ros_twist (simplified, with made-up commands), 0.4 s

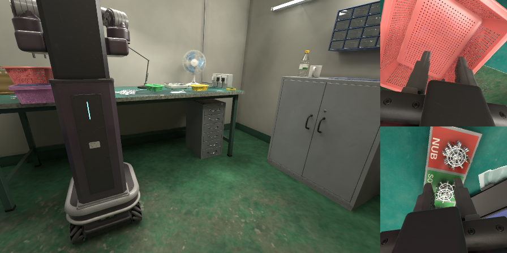R 502 45 795, -1 -1 -100, 93 37 -1, 34. L 326 246 1013, -1 0 -100, 19 -98 0, 42. Base. Camera -1108 -65 963, 84 -43 -32, -45 -89 2

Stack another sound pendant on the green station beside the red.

right_twist: {linear: {x: 0.000, y: 0.000, z: -0.018}, angular: {x: 0.00, y: 0.00, z: 0.00}}
right_gripper: {position: 0.028}
left_twist: {linear: {x: 0.000, y: 0.000, z: 0.000}, angular: {x: 0.00, y: 0.00, z: 0.00}}
left_gripper: {position: 0.042}
cmd_vel: {linear: {x: 0.000, y: 0.000}, angular: {z: 0.000}}
